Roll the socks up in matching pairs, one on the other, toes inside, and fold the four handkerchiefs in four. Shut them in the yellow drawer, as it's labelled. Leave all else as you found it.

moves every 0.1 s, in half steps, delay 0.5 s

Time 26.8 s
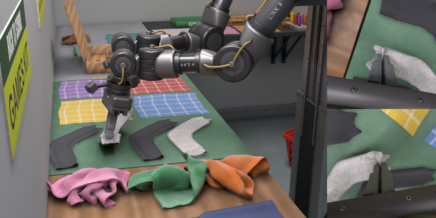C520 R470638635500600500556500583003e538587670 L462637580477597492466500594003e550580568

R552486518 L550488519500502500500
R571488526 L567488526
R589486531500502500500 L583488530
R594488534 L586488533500502498500
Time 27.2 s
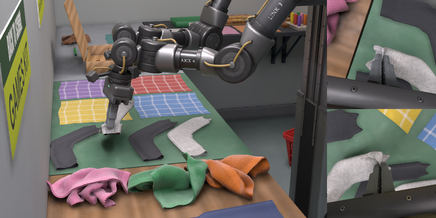C520 R472630635500600500556500583003e537587673 L463629580477597492467500594003e550581565

R583492528500502498500 L577492529
R568494522e559514525 L563496525500502498500
R558496518500502498500e590520481 L553496522500502500500
R556498520e609518455 L556496520
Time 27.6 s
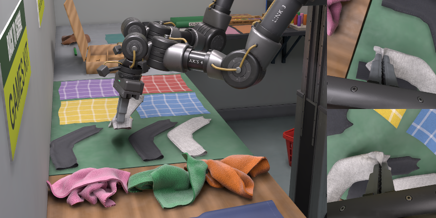C520 R483627639499600500556500583003e545591683 L474626585477597492467500594003e558586560

R542500516500502500500e580510465 L563494523e527510478
Re532502486 L554496518500502498500e522508485
hold
hold
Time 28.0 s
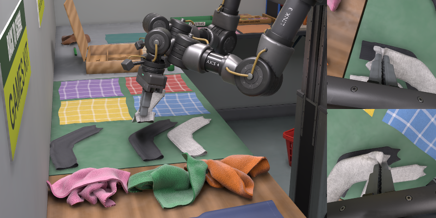C520 R499625645500600500557500582003e559595689 L489625591477597492469500595003e564588554

L496502501
hold
hold
L502498500
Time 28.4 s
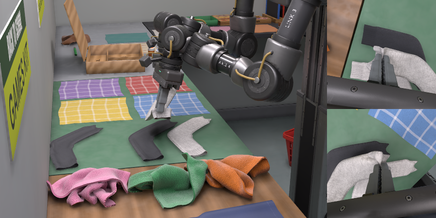C520 R506625647500600500558500582003e569596684 L499624594476597492469500595003e568590550

hold
R500500500
hold
hold
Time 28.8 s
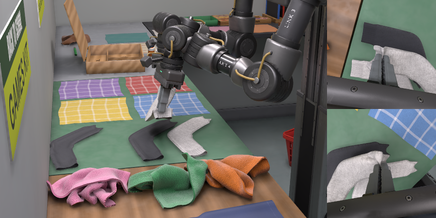C520 R505625648500600500558500582003e569596684 L500624595477597492470500595003e568590550

hold
R508502501500500502500 L506502499
R516504500497500504500 L512504500
R528508500495500505500 L520508499
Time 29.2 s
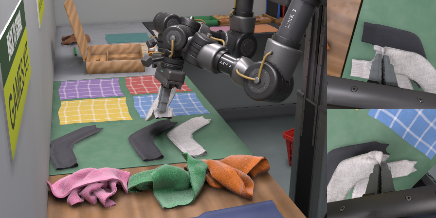C520 R506625647500600500558500582003e569596684 L500624595477597492470500595003e568590550

R540510500493500507500 L529512498
R550514501493502509500 L537518497
R556516502492502511500 L541520496
R554520502492500511500 L541520498502500502500
